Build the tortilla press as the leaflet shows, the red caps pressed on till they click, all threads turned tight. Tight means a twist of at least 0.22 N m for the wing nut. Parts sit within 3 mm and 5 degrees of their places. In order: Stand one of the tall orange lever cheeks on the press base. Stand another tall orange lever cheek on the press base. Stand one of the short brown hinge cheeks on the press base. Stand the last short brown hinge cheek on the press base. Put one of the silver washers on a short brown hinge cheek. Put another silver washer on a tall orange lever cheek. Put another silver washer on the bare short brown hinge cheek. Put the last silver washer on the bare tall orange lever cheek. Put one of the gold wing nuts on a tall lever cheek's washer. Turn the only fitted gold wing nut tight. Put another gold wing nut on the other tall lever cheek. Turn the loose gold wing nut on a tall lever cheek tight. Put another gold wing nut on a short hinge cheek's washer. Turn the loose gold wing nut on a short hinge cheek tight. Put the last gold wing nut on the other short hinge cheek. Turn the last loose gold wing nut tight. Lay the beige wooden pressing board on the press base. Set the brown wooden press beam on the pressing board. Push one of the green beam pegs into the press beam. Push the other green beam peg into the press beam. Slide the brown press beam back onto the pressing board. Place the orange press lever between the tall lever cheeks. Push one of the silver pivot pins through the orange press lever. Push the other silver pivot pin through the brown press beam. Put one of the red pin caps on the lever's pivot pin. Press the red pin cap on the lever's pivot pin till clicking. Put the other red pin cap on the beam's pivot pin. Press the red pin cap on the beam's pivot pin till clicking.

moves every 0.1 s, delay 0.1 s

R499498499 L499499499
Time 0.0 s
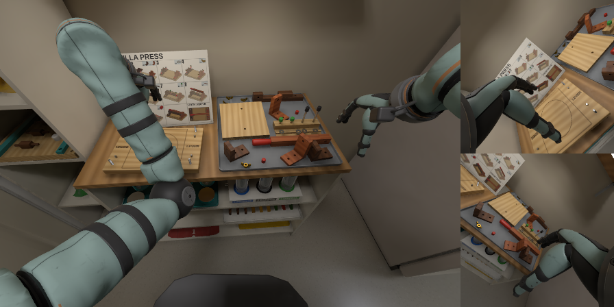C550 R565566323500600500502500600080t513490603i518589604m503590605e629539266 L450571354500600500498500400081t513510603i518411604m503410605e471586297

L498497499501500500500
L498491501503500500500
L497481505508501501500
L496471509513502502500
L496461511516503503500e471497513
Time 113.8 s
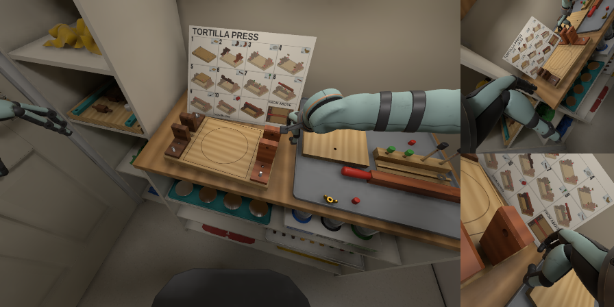C553 R551605349500600500506500600017t514519591i514560592m505537562e611536290 L421558301500600500449500414081t513510603i518411604m503410605e381509214

R549499466499525500500
R551500469499525499500
R553500472499524499500
R555500475499524500500
R556499479499525500500
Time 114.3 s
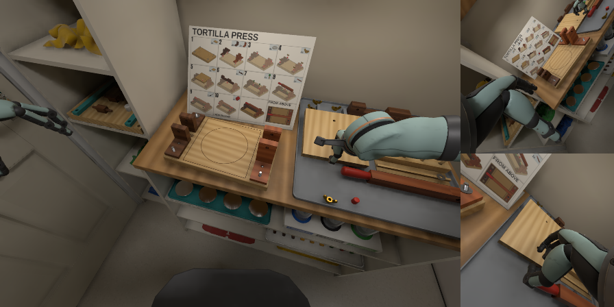C553 R578605332499600501550500587017t514518591i514560592m505537562e624532272 L421558301500600500449500414081t513510603i518411604m503410605e381509214

R558500482499525499500
R558501486499524499500
R559501489500524499500
R559501492500524499500
R559502495500524499500
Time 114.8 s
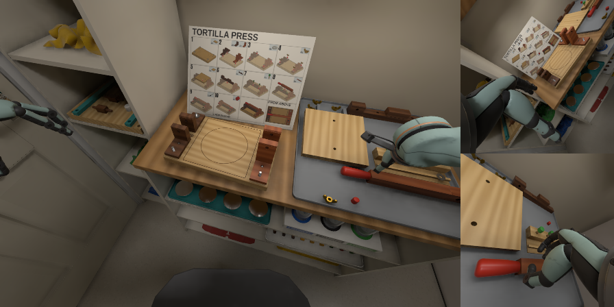C553 R610606323499600500583501555017t514518591i514560592m505537562e631530255 L421558301500600500449500414081t513510603i518411604m503410605e381509214

R559503497500524499500
R559502499500524499500e499500503
R559502500500524499500
R558503500500524499500
R554505499500522499500
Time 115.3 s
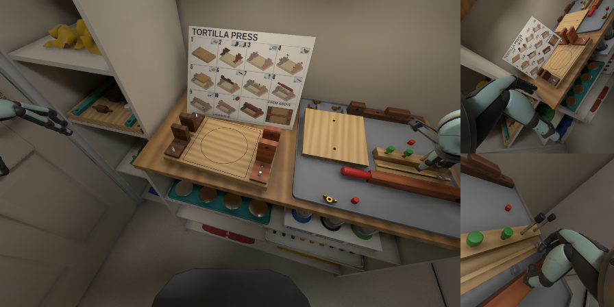C553 R642608322499600500599501512017t514518591i514560592m505537562e631530253 L421558301500600500449500414081t513510603i518411604m503410605e381509214

R537511499500515499500
R519516500501508499500
R508510500
R501502499
hold
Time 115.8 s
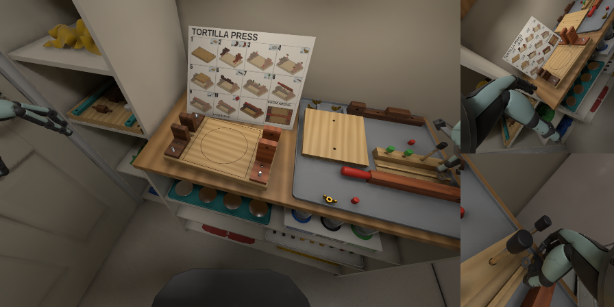C553 R660614321500600500599500488017t514518591i514560592m505537562e630534258 L421558301500600500449500414081t513510603i518411604m503410605e381509214

R499498499500500500500
hold
R500500499
R500506499
R499512499
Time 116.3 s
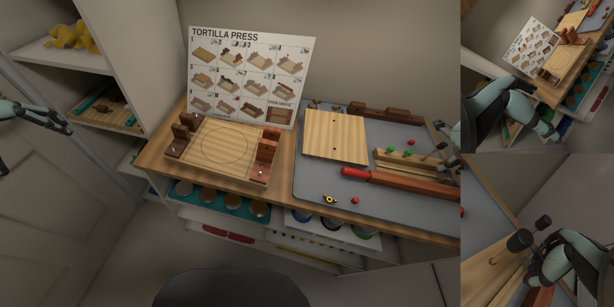C553 R660614321500600500599500488017t514518591i514560592m505537562e630534259 L421558301500600500449500414081t513510603i518411604m503410605e381509214

R499513499
R500510499
R500505498
hold
R499499499
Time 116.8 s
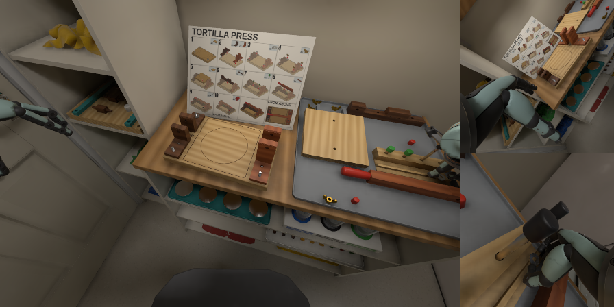C553 R660620321500600500599500488017t514518591i514560591m505537562e630537261 L421558301500600500449500414081t513510603i518411604m503410605e381509214

Rt500503500i500498500
Rt501508500i501492500
Rt501512500i502488501
R499499499t500502500i500499500
Rt500501499i500499499m500500498
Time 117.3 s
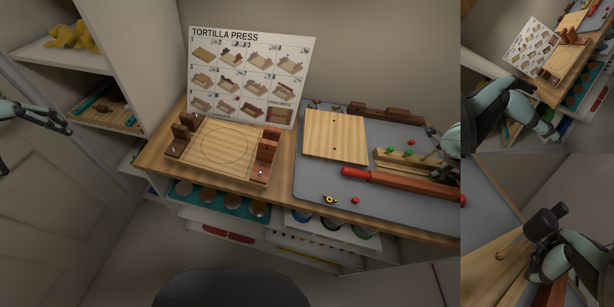C553 R660620321500600500599500488008t515525591i515553592m505537562e630537261 L421558301500600500449500414081t513510603i518411604m503410605e381509214

Rt500501498i500499498m500500497
Rt500502499i500497499
Rt500503499m500500497
hold
Rt501504499i501497499m500500497
hold
R499497499m500500497
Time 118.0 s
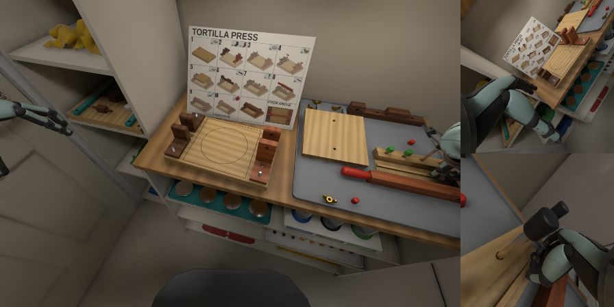C553 R660620321500600500599500488008t514525590i515554591m505537557e630537261 L421558301500600500449500414081t513510603i518411604m503410605e381509214

R495486500500498500500
R487475501500495500500
R469472502500488500500
R451474503500482500500
R444475505500479500500
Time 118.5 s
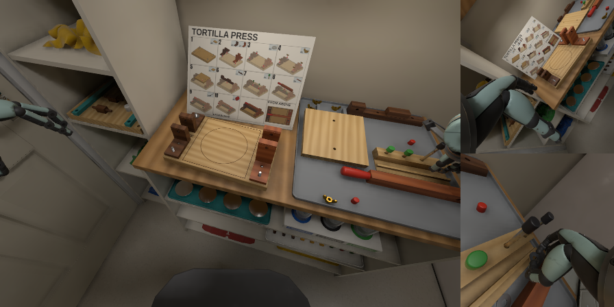C553 R649611322500600500600500501007t515525591i515554591m505537554e631533256 L421558301500600500449500414081t513510603i518411604m503410605e381509214

R443476506500478500500
R443476506500478501500
R443476505499479501500e496491505
R443476505499479501500
R442476505500478501500
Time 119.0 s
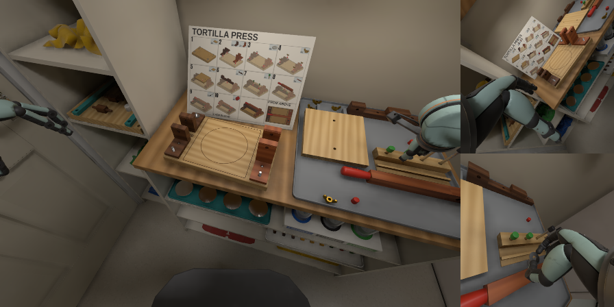C553 R618598326500600500591500541007t515525591i515554591m505537554e630528254 L421558301500600500449500414081t513510603i518411604m503410605e381509214

R442477505500478500500
R441480506500478500500
R440484506499478501500
R440487506499478501500
R439491506500477501500e483497531
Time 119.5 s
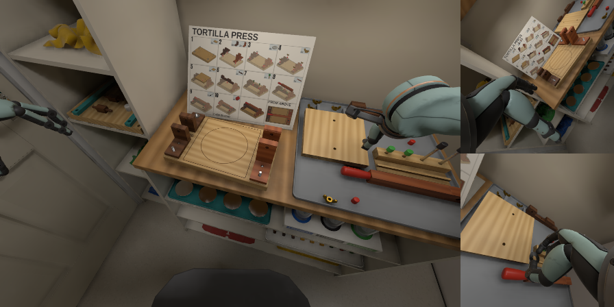C553 R586588330501600500566500575007t515525591i515554591m505537554e626525264 L421558301500600500449500414081t513510603i518411604m503410605e381509214

R438495505500478501500e479496534
R438497505500478501500
R438498506500478501500
R438500506500478501500
R439500506500478501500
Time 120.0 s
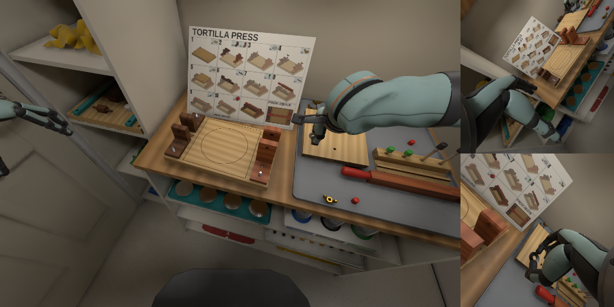C553 R552586333501600500530500595007t515525591i515554591m505537554e614525283 L421558301500600500449500414081t513510603i518411604m503410605e381509214

R439502506500478501500
R439503506500478501500
R439506505500478501500
R439508505501478501500
R439510505501478501500
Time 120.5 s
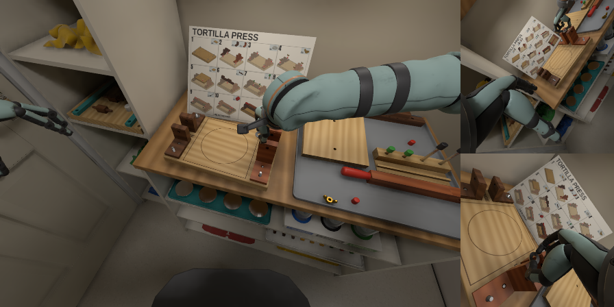C553 R518589337501600499488501599007t515525591i515554591m505537554e595530299 L421558301500600500449500414081t513510603i518411604m503410605e381509214

R440511505500478501500
R440511506500478501500e458520515
R440512506500478502500e458519511
R441512506501478502500
R441512505501478501500
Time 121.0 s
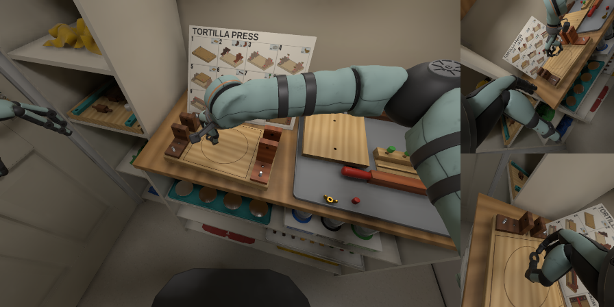C553 R484596341501600499449501586007t515525591i515554591m505537554e572539309 L421558301500600500449500414081t513510603i518411604m503410605e381509214

R441513505500478501500
R446514505500480502500
R464519503501486502500
R483522501501493501500
R495514500501498501500
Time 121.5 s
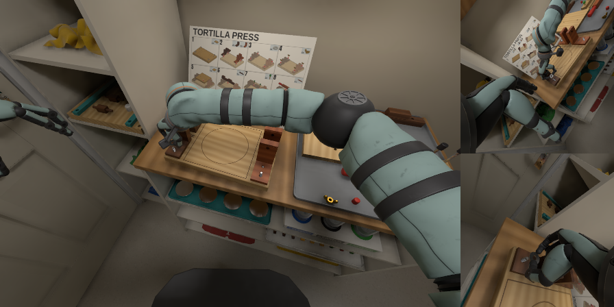C553 R458605343501600499423501564007t515525591i515554591m505537554e548551309 L421558301500600500449500414081t513510603i518411604m503410605e382509214

R500504500
hold
hold
R501502499t500504498i500495498
R501505500t500507497i500493497m500501499
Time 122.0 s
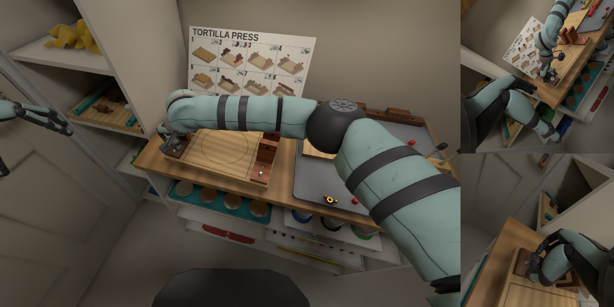C553 R457608344500600500423500564007t515525591i515554591m505537554e546554308 L421558301500600500449500414081t513510603i518411604m503410605e381509214

R501504500i501493497
R501502499t500508497
R501501499m500500499
R501501499
hold
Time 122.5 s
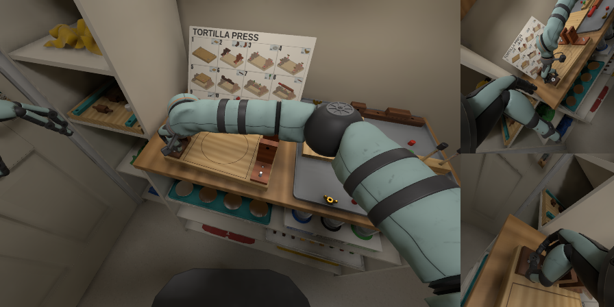C553 R457611344500600500423500564008t514525591i515554591m505538553e546555308 L421558301500600500449500414081t513510603i518411604m503410605e381509214

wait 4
R502498499
hold
hold
hold
R501499499
R501501499
R501502499
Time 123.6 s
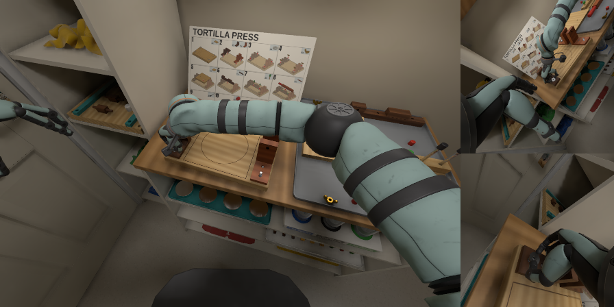C553 R457611344500600500423500564008t514525591i515554591m505538553e546556308 L421558301500600500449500414081t513510603i518411604m503410605e382509214

R501503499
R501503498
R501503498
hold
R501500499
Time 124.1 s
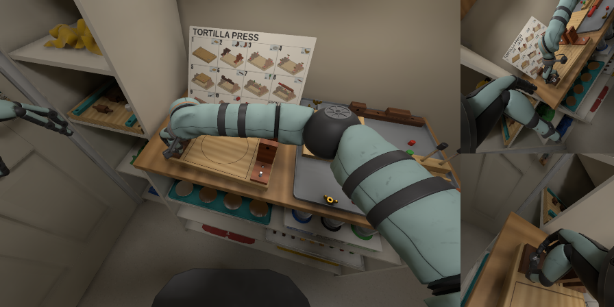C553 R458613344500600500423500564008t514525591i515554591m505538553e546557308 L421558301500600500449500414081t513510603i518411604m503410605e382509214

hold
hold
hold
Rt501504498i501496499
Rt500501500i500499500
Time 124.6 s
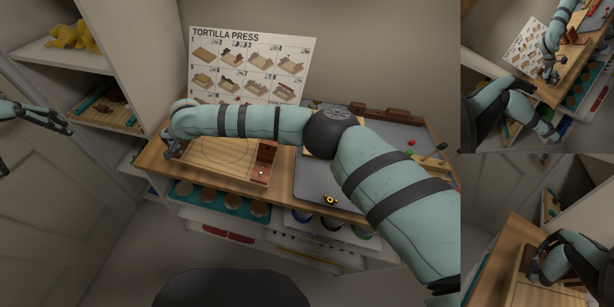C553 R457614344500600500423500564008t514525591i515554591m505538553e546558308 L421558301500600500449500414081t513510603i518411604m503410605e382509214

Rt500499500i500501500
Rt500498500i500502500
Rt500497500i500503500
Rt499496500i499503500m500499504
Rt500497500i499503500m500500505
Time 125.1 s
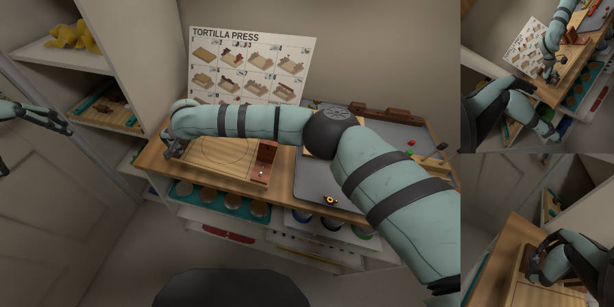C553 R457614344500600500423500564010t514524591i515555592m505538553e546558308 L421558301500600500449500414081t513510603i518411604m503410605e382509214

Rm500500505
R502491499m500500505
R502479498m500500504
R512471496500497500500t500498500i500502500m500500503
R529467494500493500500m500500502
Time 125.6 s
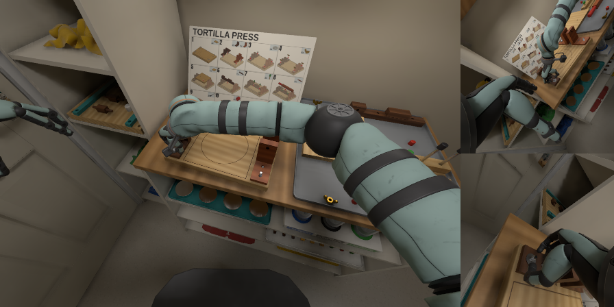C553 R458610344500600500423500564014t514521591i514558592m505537560e546555308 L421558301500600500449500414081t513510603i518411604m503410605e382509214

R542467492500490500500e546481505
R549469490500489500500e550482502
R551471489499489500500
R552475489499488500500
R553480489499487500500
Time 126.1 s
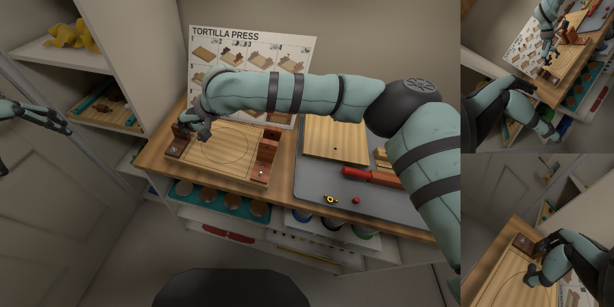C553 R479593339500600501413499549017t514519591i514560592m505537562e571545309 L421558301500600500449500414081t513510603i518411604m503410605e381509214

R556486488499488499500
R557492488499488499500
R557497488499488499500
R558499489499488500500
R558499489499488500500
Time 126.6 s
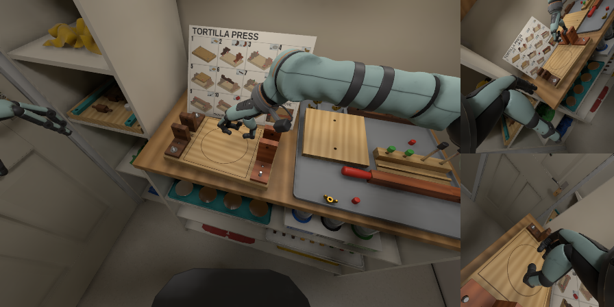C553 R509587333500600501404500528017t514519591i514560592m505537562e599545299 L421558301500600500449500414081t513510603i518411604m503410605e381509214

R557499488499488499500
R556499488499489499500
R549499490499490500500
R537499492499492500500
R523499495499495499500
